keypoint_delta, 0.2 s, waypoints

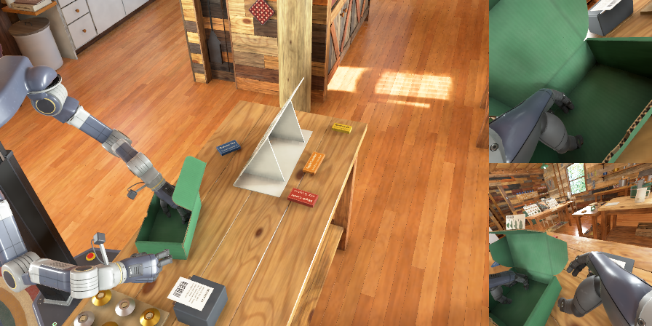R -353 1018 771, 7 64 76, 100 -4 -6, 52, tips 15 13 124, 23 80 125, 6 80 125, -10 40 66, -22 39 60. L -345 1151 1033, -1 100 0, -91 0 41, 52, tips 15 -13 125, 23 -80 125, 6 -80 125, -10 -40 66, -21 -39 59. Base. Camera 1169, -6 66 75, 100 9 0

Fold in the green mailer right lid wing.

R556512492510490510510487505i500500500m500500500r500500500l500500500 L501513501492498504501501500t500500499i500499500m499490502r500500500l500500499 B500500500
